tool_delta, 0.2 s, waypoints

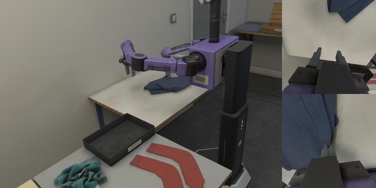R 153 873 1972, 3 100 -5, -66 6 75, 4. L -145 698 1677, 0 100 0, 70 0 -71, 50. Base. Camera 900, -5 46 89, 100 10 0

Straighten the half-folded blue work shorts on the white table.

R494502473499503500496 L500500500 B500500500
